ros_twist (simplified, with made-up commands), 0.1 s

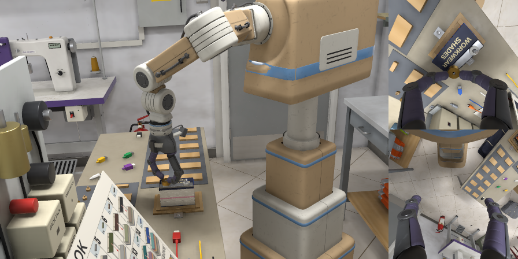R 283 30 527, 0 0 -100, 0 100 0, 126, tips 0 -74 146, 0 74 147. L 19 564 86, 0 0 -100, -99 -15 0, 18, tips 0 19 130, 0 -16 130. Base. Camera -804 1058 623, 75 -55 -38, -61 -79 -6

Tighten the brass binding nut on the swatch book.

right_twist: {linear: {x: 0.000, y: 0.000, z: 0.000}, angular: {x: 0.00, y: 0.00, z: 0.00}}
right_gripper: {position: 0.126}
right_thumb: {thumb_x: 0.000, thumb_y: 0.000, thumb_z: 0.000}
right_index: {index_x: 0.000, index_y: 0.000, index_z: 0.000}
left_twist: {linear: {x: -0.007, y: 0.006, z: 0.000}, angular: {x: 0.00, y: 0.01, z: -2.01}}
left_gripper: {position: 0.003}
left_thumb: {thumb_x: 0.000, thumb_y: 0.000, thumb_z: 0.000}
left_index: {index_x: 0.000, index_y: 0.000, index_z: 0.000}
cmd_vel: {linear: {x: 0.000, y: 0.000}, angular: {z: 0.00}}
